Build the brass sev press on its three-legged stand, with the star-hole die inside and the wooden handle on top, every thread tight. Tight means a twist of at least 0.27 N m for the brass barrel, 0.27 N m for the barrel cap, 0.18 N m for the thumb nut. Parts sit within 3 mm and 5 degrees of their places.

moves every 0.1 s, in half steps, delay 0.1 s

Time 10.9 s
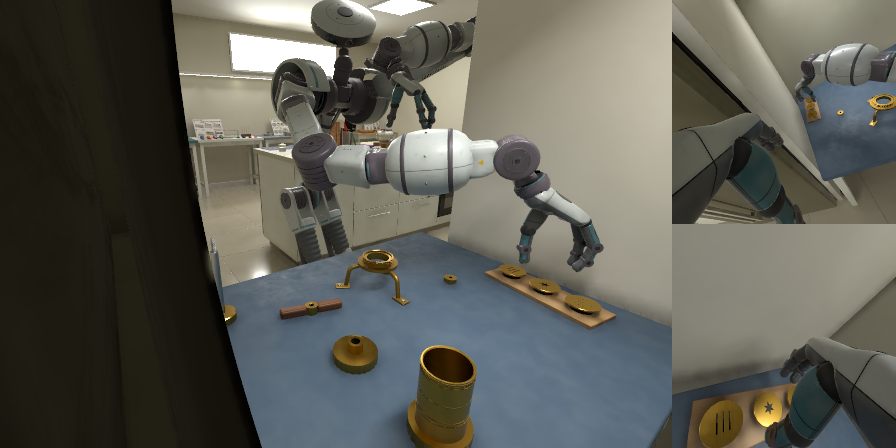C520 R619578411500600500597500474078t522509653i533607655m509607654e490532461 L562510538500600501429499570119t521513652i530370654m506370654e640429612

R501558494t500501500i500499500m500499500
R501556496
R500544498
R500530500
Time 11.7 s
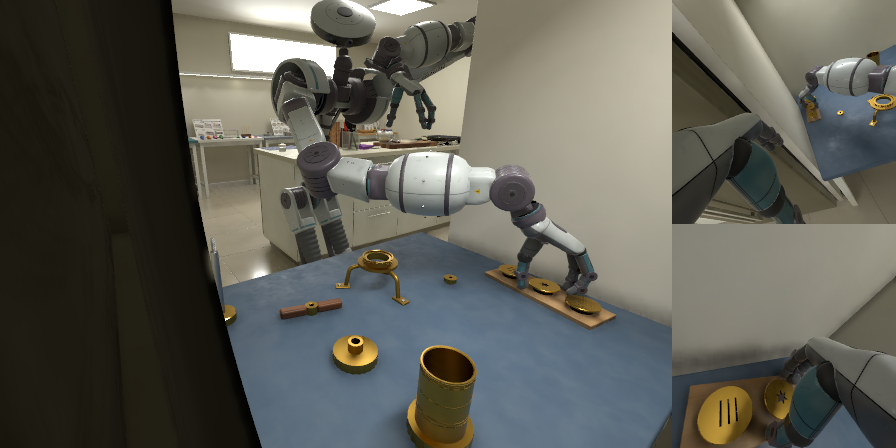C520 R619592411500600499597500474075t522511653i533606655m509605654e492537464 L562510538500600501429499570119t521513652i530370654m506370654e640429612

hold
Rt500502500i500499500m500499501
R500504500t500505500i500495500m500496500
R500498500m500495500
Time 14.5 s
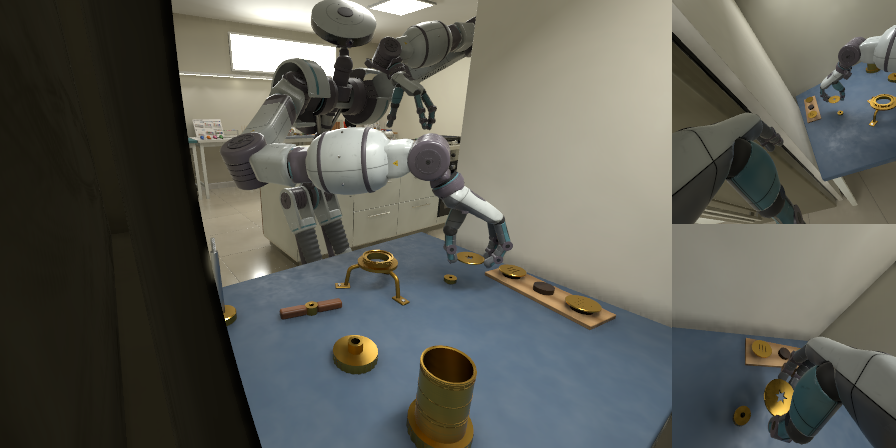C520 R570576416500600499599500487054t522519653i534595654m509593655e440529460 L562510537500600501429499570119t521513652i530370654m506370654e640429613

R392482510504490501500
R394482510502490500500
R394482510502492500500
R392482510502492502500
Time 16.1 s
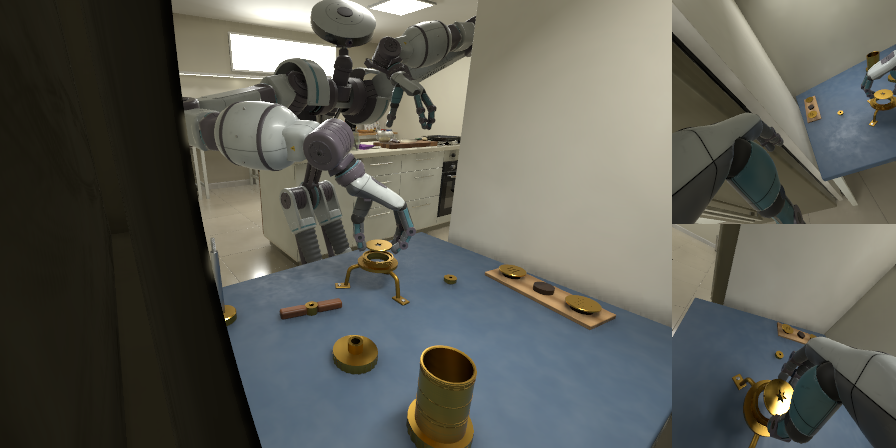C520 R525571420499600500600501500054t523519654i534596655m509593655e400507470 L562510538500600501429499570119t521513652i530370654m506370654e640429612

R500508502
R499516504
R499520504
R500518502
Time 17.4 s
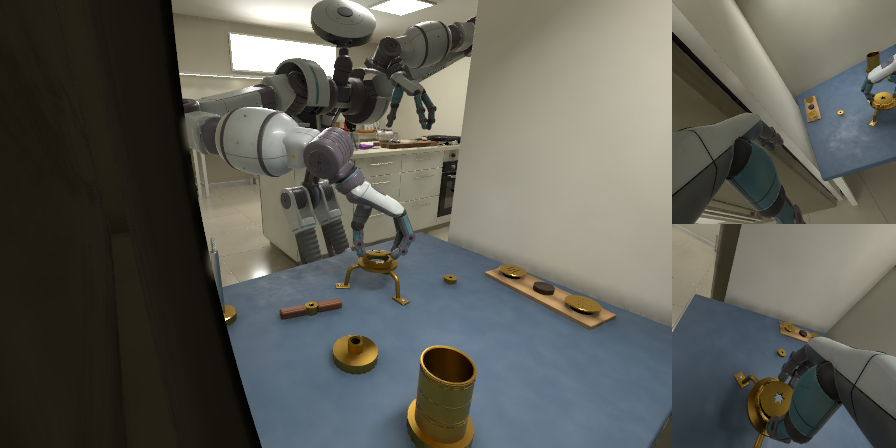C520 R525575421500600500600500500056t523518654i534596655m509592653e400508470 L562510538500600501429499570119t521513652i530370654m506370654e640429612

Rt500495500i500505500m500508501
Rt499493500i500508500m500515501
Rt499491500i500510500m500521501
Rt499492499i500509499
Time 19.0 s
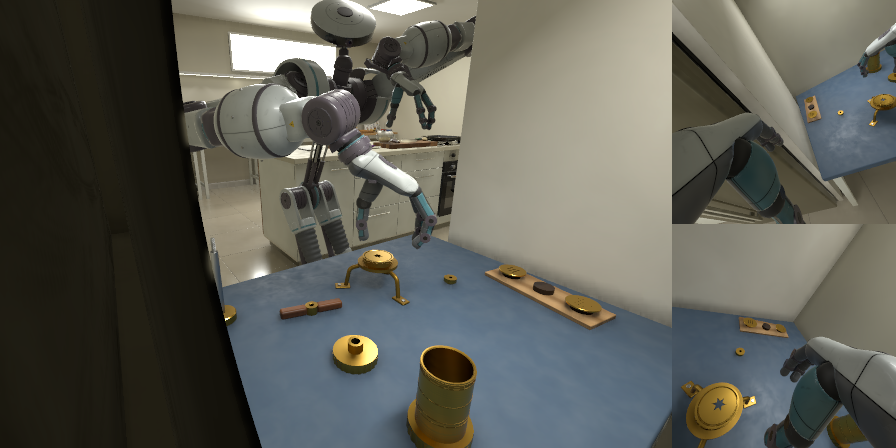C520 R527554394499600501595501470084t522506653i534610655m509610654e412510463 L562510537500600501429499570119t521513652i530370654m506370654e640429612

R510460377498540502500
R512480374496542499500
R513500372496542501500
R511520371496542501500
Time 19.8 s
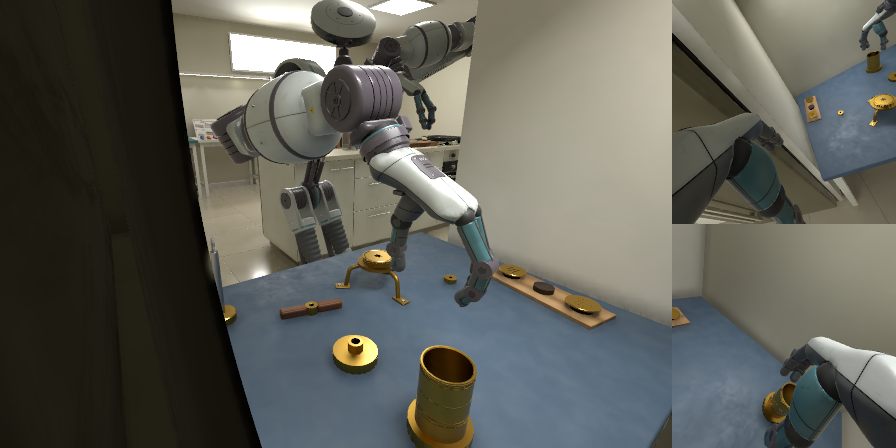C520 R531554341501600503563501422084t522506653i534610655m509610654e455512452 L562510537500600501429499570119t521513652i530370654m506370654e640429612

R508528424493526503500
R502530460
R499526485495504503500
R497516495
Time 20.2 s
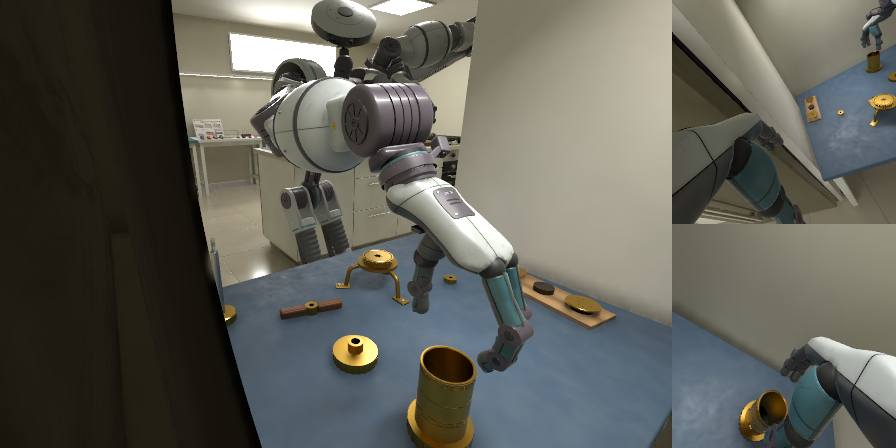C520 R532560328500600501551501414084t522506653i534610655m509610654e469509451 L563510537500600501429499570119t521513652i530370654m506370654e640429612

hold
hold
hold
hold
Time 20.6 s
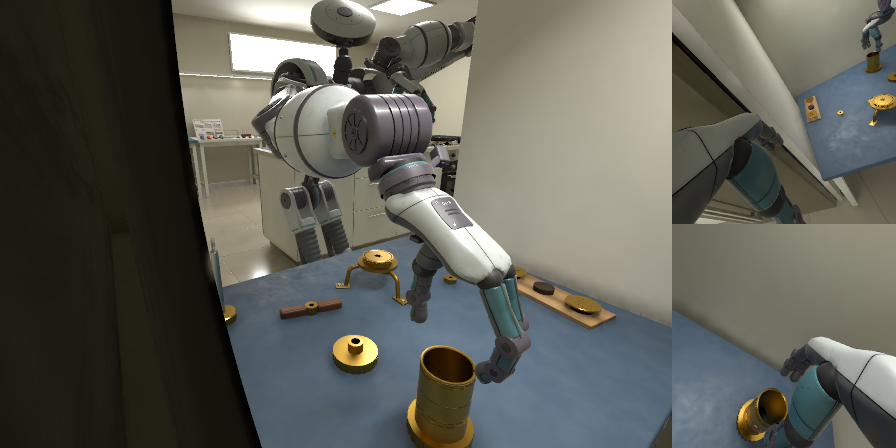C520 R532561328500600500550500414084t522506653i534610655m509610654e469509451 L562510538500600501429499570119t521513652i530370654m506370654e640429612

R500512500t500503500m500499500
R500524502t500505500i500497499m500495500
R502542502i500496499
R500552500t500502500i499500500m500499500
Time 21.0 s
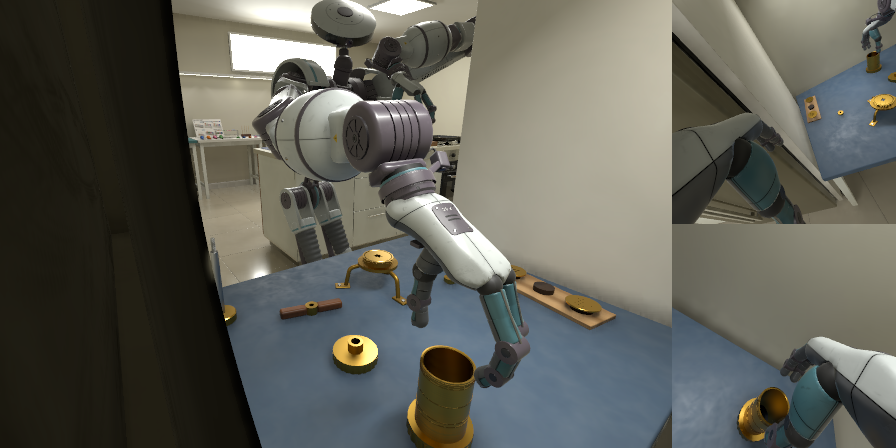C520 R532564328500600500551500414078t522509653i534608654m509607654e470511452 L562510538500600501429499570119t521513652i530370654m506370654e640429612

R500554500t500505501i500499501m500498500
R500546500498500500500t499501500i500498500m500499500
R502536502i500497500
R500524500
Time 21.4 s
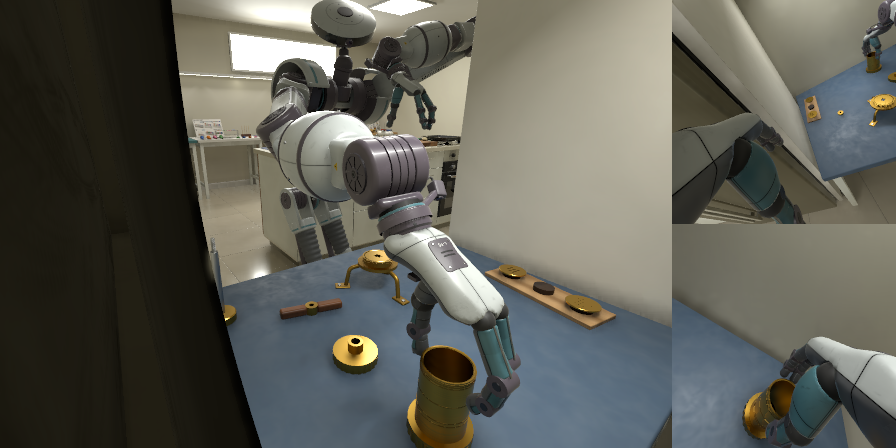C520 R532575328500600500551500414073t522512653i534606655m509605654e471515453 L562510537500600501429499570119t521513652i530370654m506370654e640429612

R500510500t500499500
hold
hold
hold
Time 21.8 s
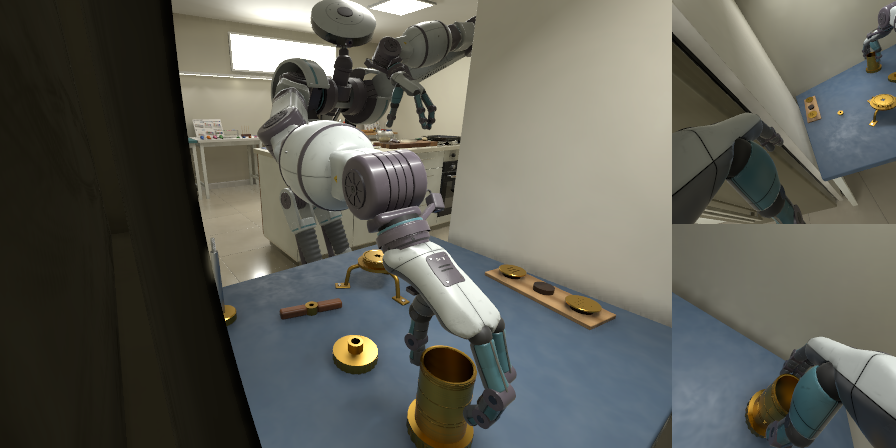C520 R532577328500600499551500414074t521511653i534605655m509605654e472516453 L562510538500600501429499570119t521513652i530370654m506370654e640429612

R500502500t500504500i500497500m500497500
Rt500508500i500493500m500493500
Rt500511500i500490500m500490500
Rt500511500i500489500m500489500
Rt500498500i500489500m500489500
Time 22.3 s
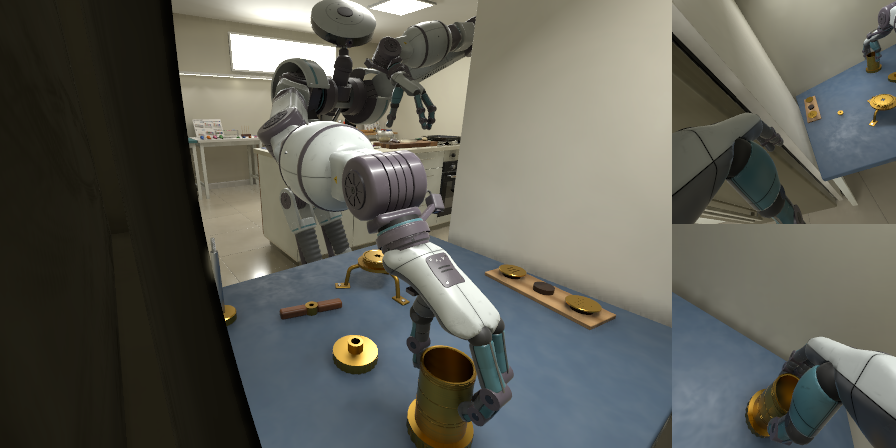C520 R532577328500600499551500414058t521518653i534596655m509597655e471516453 L562510538500600501429499570119t521513652i530370654m506370654e640429612

Rt500502500i500499500m500498500
R500502500t501514498i499496499m500495498
Rt502527496i499493498m500493497
Rt502529495i499490498m499490497
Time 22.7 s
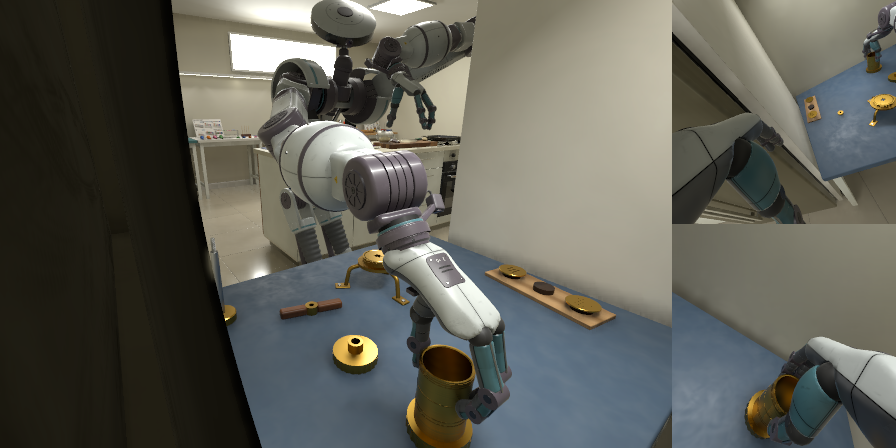C520 R532577328499600499551500414056t521518653i534594655m509595654e472516453 L562510538500600501429499570119t521513652i530370654m506370654e640429612

Rt502529495i499487498m499487497
R500498498
R500482498e491488496
R500462502e481484494
R499432514500494498500e458484495
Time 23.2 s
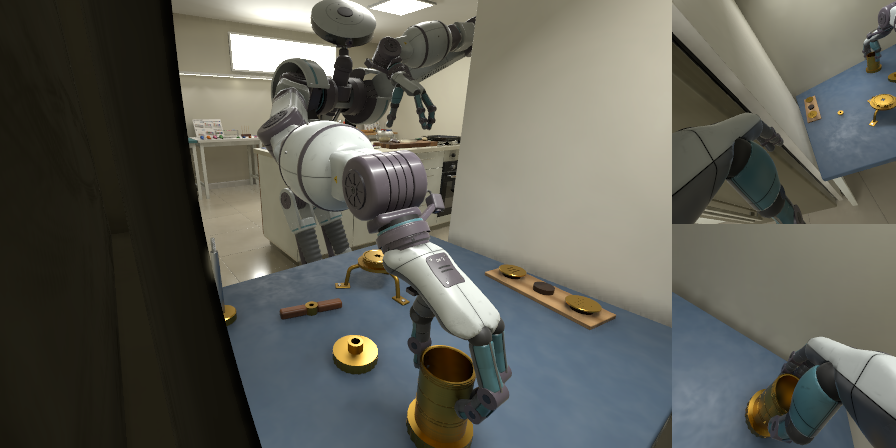C520 R532576328499600500551500414055t521519653i534594655m508595655e470515453 L562510537500600501429499570119t521513652i530370654m506370654e640429612

R497408532500486498500
R493400552500476500500
R494404568500468500500
R492430588502460498500
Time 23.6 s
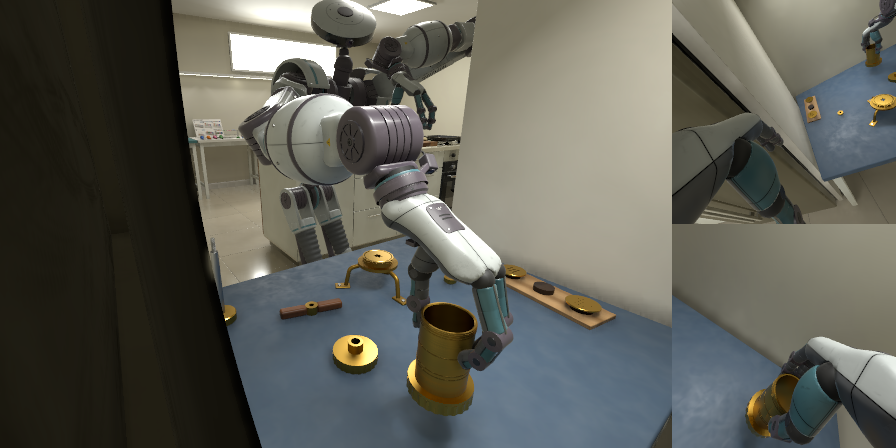C520 R532558335499600499561499421055t521519653i534594655m508595655e454513453 L562510537500600501429499570119t521513652i530370654m506370654e640429613

R491458602502452498500
R489480612504446499500e408504519
R488488616504444499500
R487494618504444499500
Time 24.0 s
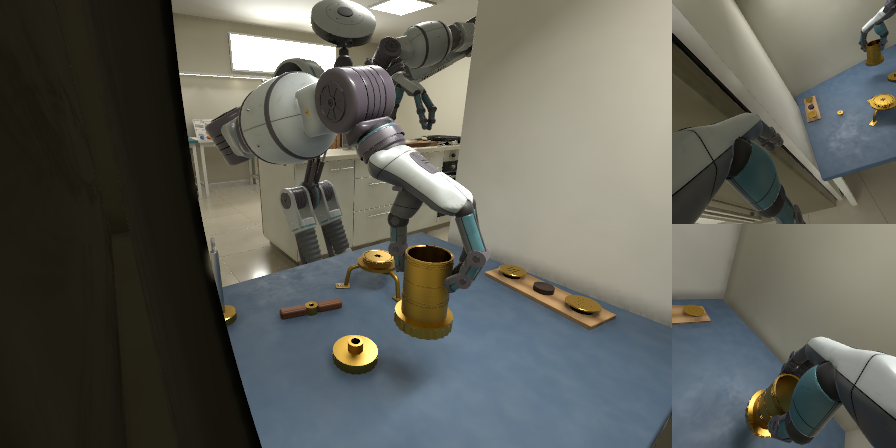C520 R530551357500600498585499447055t521519653i534594655m508595655e434514456 L562510537500600501429499570119t521513652i530370654m506370654e640429613

R489496618504442499500
R489496618504442499500
R489496618504444499500
R489496618504444501500
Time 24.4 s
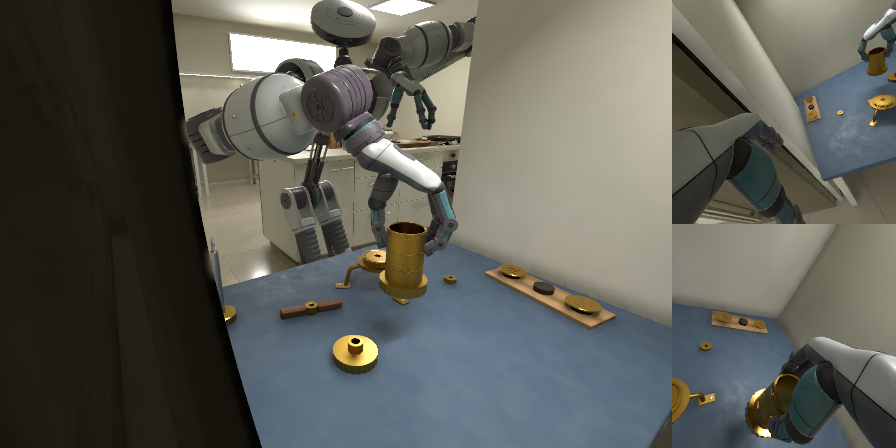C520 R528551382500600498599499485055t521519653i534594655m508595655e421514461 L562510537500600501429499570119t521513652i530370654m506370654e640429613

R490494616504444501500e465490513
R490494616504444499500e469490512
R488496614504444499500e473494511
R491498602504450501500e484500507
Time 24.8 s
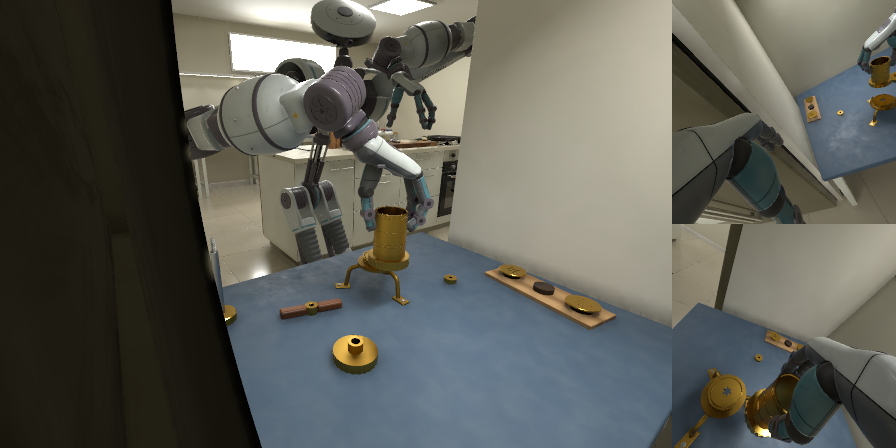C520 R526551407501600498597500526055t521519653i534594655m508595655e413512464 L562510537500600501429499570119t521513652i530370654m506370654e640429613

R492498584504460501500e491500504
R497506554504474501500e495502503
R499516526504486501500e500504502
R498514508
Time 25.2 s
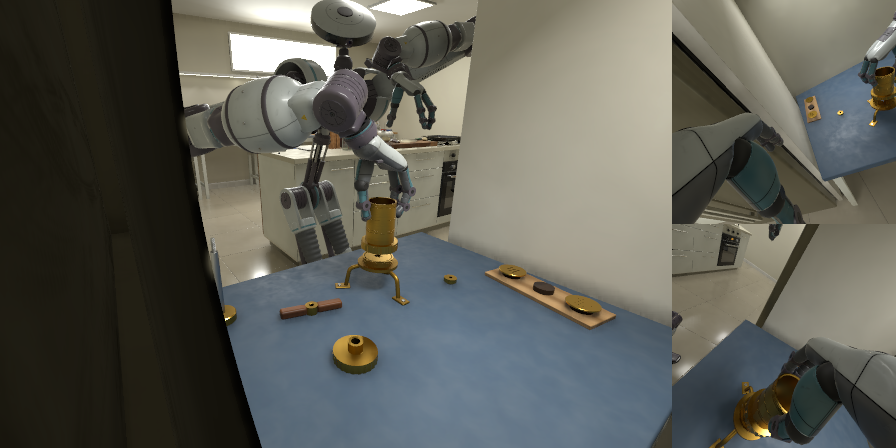C520 R525552422500600499587500549055t521519653i534594655m508595655e411513465 L562510538500600501429499570119t521513652i530370654m506370654e640429612

R500502500
hold
hold
hold
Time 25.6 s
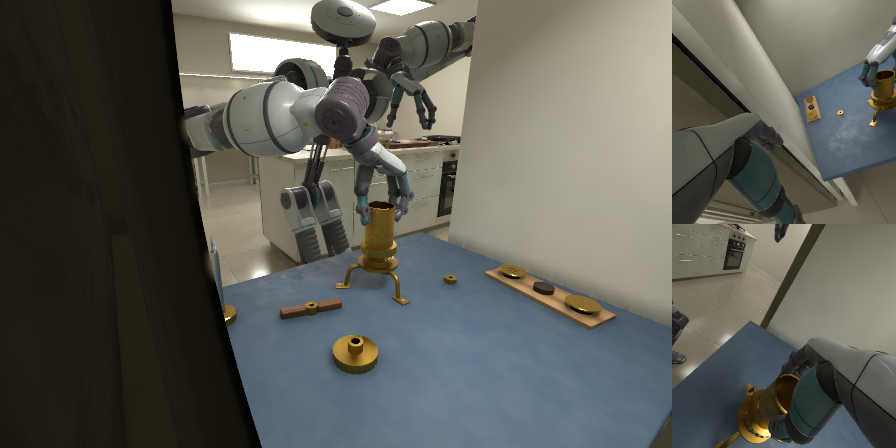C520 R524554422500600500587500550055t521519653i534594655m508595655e411513465 L562510537500600501429499570119t521513652i530370654m506370654e640429612

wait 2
R500496502
hold
R500494502
hold
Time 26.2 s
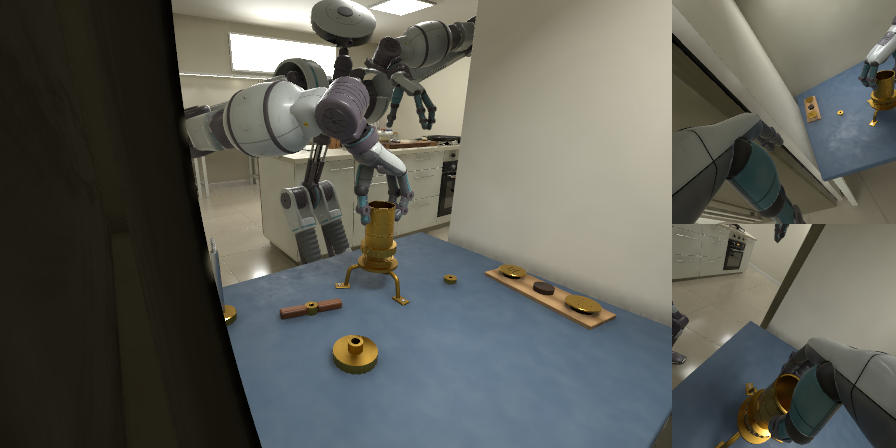C520 R524554422500600500587500550055t521519653i534594655m508595655e411513465 L562510537500600501429499570119t521513652i530370654m506370654e640429612

hold
R500506502
R500514502
R500518502
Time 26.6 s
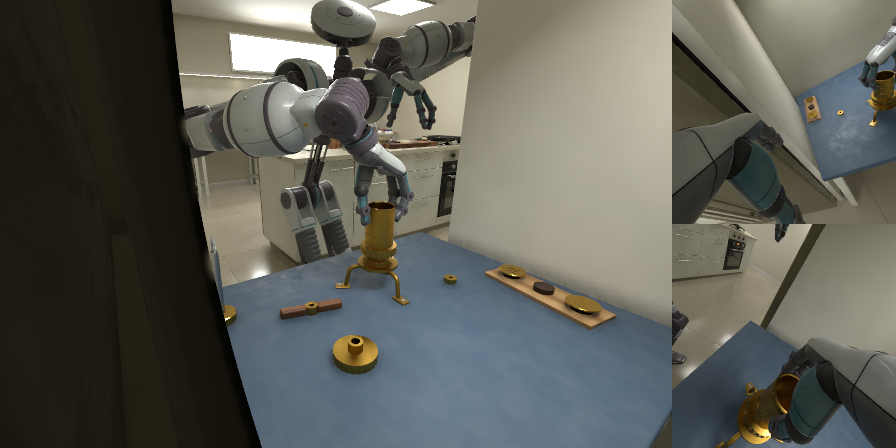C520 R524556423500600500587500550055t521519653i534594655m508595655e411513465 L562510537500600501429499570119t521513652i530370654m506370654e640429612

R500514500
R500514500
R502512502
hold
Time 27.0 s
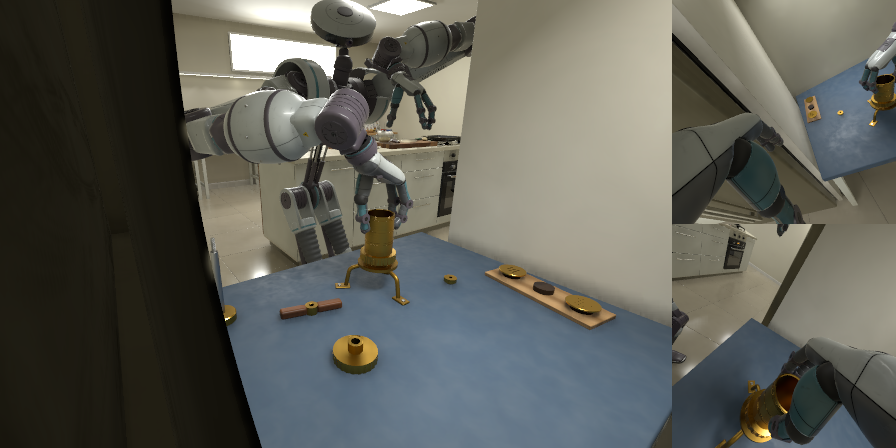C520 R525560423500600501587500550055t522519653i534594655m508595655e411515465 L562510537500600501429499570119t521513652i530370654m506370654e640429612

R500500500
hold
hold
R500500500500538500500t500524496i498487498m501488497
R500500500500578502500t500522496i498488498m501489497
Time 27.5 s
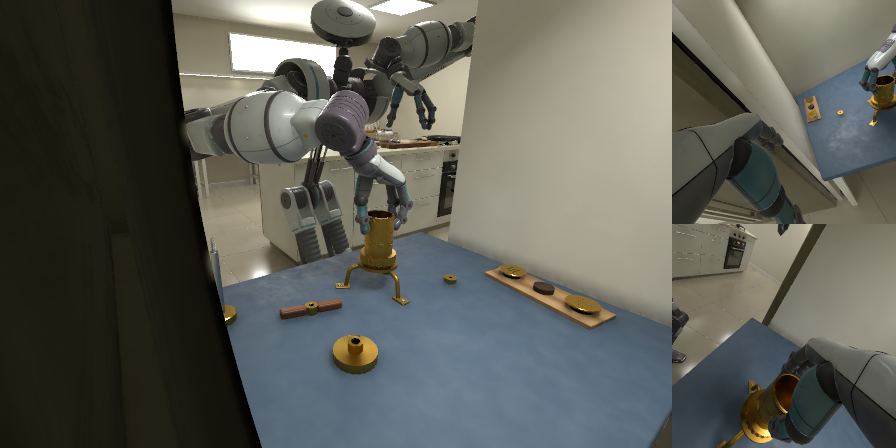C520 R525560423500600500588500548055t522519653i534594655m508595655e408513467 L562510538500600501429499570119t521513652i530370654m506370654e640429612

R500498500498588500500t500521497i498489499
R500498500498578498500t500520497i498490498m500490497
R500498500498572498500m500491498
R500498500500570500500t502519498i498491499
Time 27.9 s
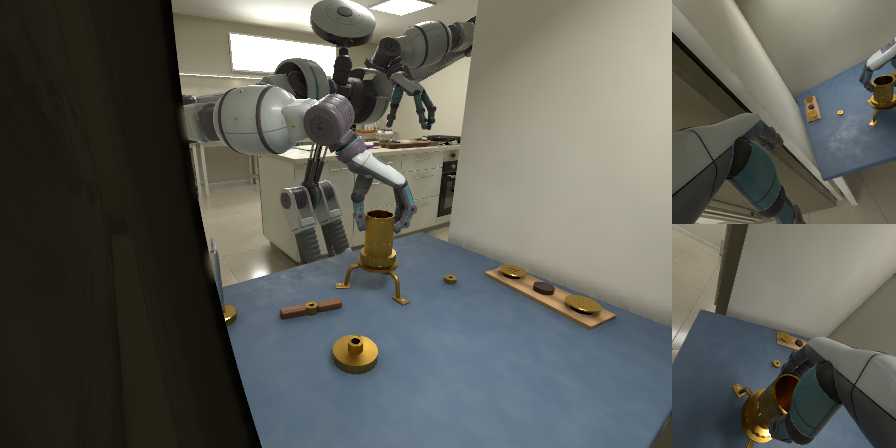C520 R525559423500600500599500490055t520519653i534594655m509595654e396503471 L562510538500600501429499570119t521513652i530370654m506370654e640429613

R500498500498570500500i498491499
R500498500498568500500
R500498502498562500500
R500498500498538502500e504514499
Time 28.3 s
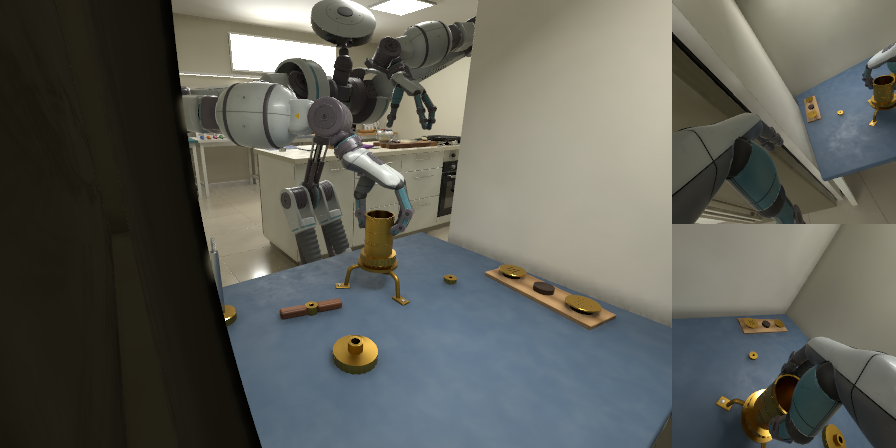C520 R525559423500600500582500443056t520519653i534594655m509595655e394500473 L562510538500600501429499570119t521513652i530370654m506370654e640429612

R500498500498514502500
Rt503518498
R498498500500500500500
hold
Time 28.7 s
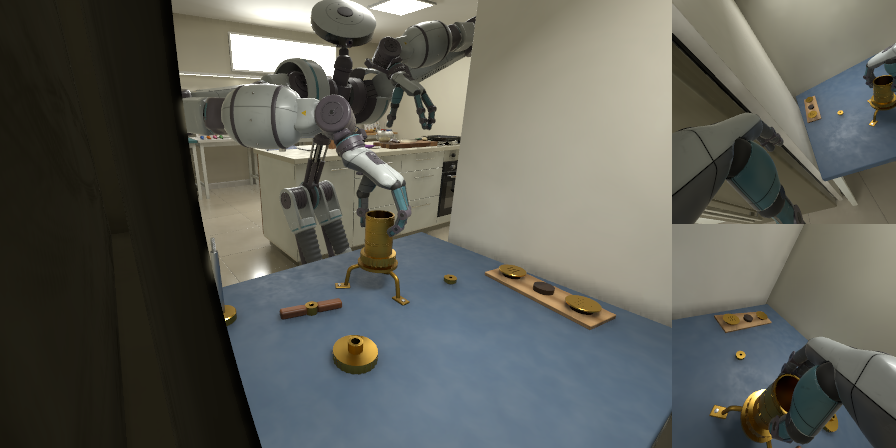C520 R525559423500600500575500434056t520519653i534594655m509595655e394501472 L562510537500600501429499570119t521513652i530370654m506370654e640429612

hold
R502496498t502513498i499494499m500494498
R509490498t500504500i500498500m500498500
R532484505500496500500t499500500i500501500m500501500
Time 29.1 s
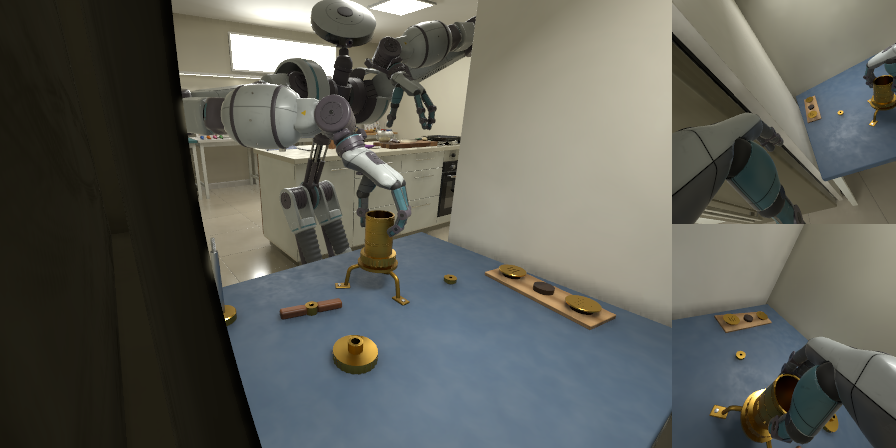C520 R525559423499600500575500434056t521518653i534594655m509595654e395502472 L562510537500600501429499570119t521513652i530370654m506370654e640429612

R556478514500490500500t500501500
R571486505500488500500t502504500i500503500m500502500
R571494484500486500500t501507500m500502500
R561498464500486500500t498507500i500504500m500504500
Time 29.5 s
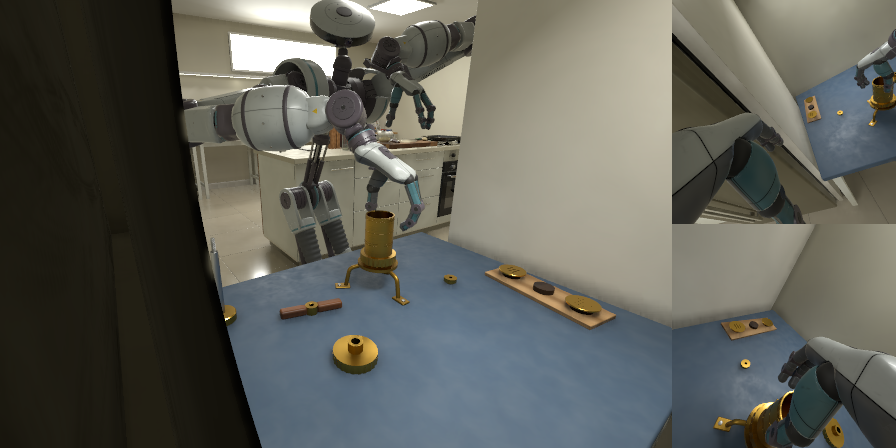C520 R536557424500600500580500439068t524508654i534596655m509596655e406513468 L562510538500600501429499570119t521513652i530370654m506370654e640429612

R544498448498486500500t494505499i500508500m500507500
R515502440500486500500t493501499
R487500436500486500500t491501499i500504500
R459500452498486500500t490497499
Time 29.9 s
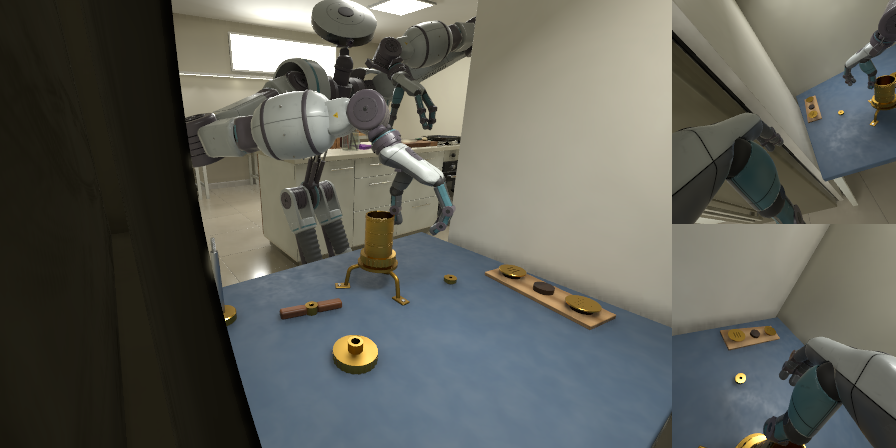C520 R544556414500600501585501447065t526518653i534603655m509603655e415518465 L563510538500600501428499570119t521513652i530370654m506370654e640429613

R440502475498486500500t491493499
R434504504500486500500t495489500
R439502528500486498500t500487500
R455502548500486498500t504488501
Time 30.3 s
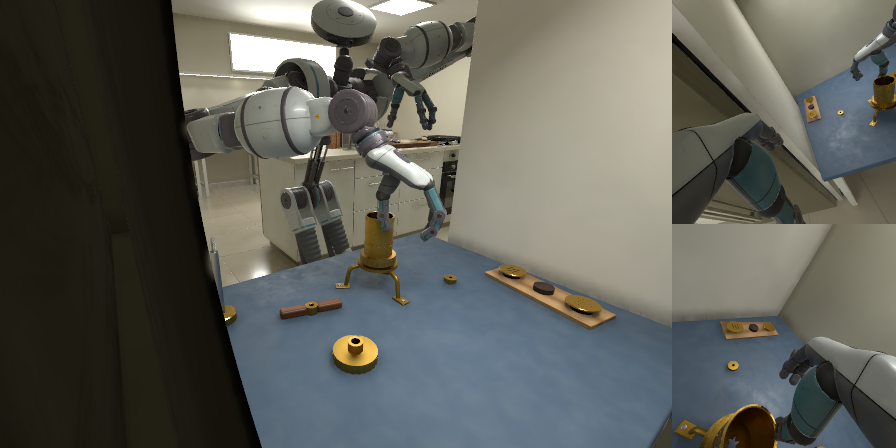C520 R532557410499600500589501455067t514516652i534603655m509603655e404511468 L562510537500600501429499570119t521513652i530370654m506370654e640429612

R474500556500488500500t506493501
R497500561500488500500t508496501
R517500557500488500500t508500501
R537502547502488500500t507504500
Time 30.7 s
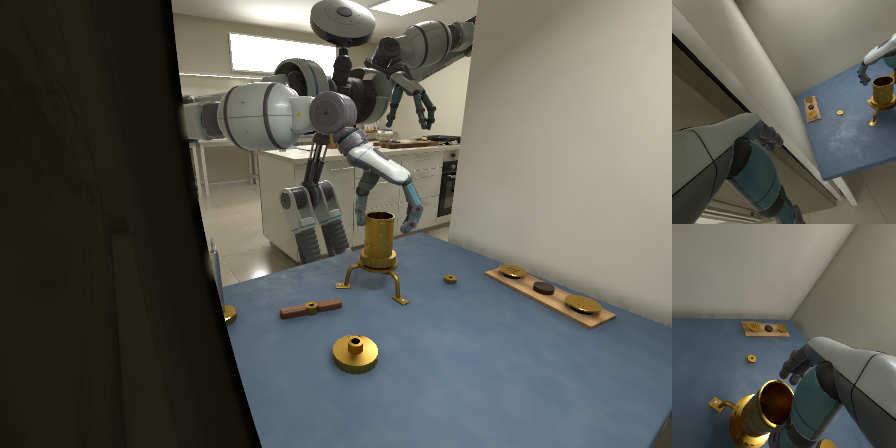C520 R528557422500600499593500464078t518504653i534603655m509603655e398506471 L562510538500600501429499570119t521513652i530370654m506370654e640429612

R553500532502488500500t505506500
R561500511502488500500t503508500
R561500490500488500500t500510500e562546476
R554500466500488500500t497511501
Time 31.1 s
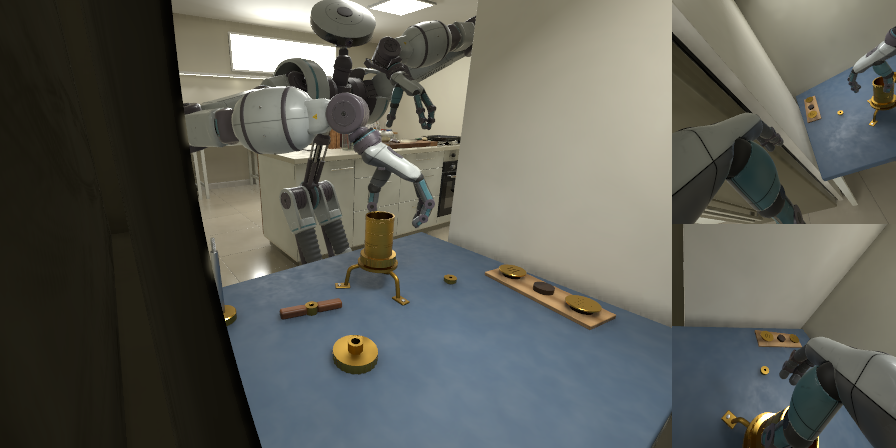C520 R538557428499600500596500473078t527505653i534603655m509603655e408515467 L562510538500600501429499570119t521513652i530370654m506370654e640429612

R542500448500486500500t494511500
R511500437500486500500
R481502437500486498500t490501500
R453504453498486498500t490496500
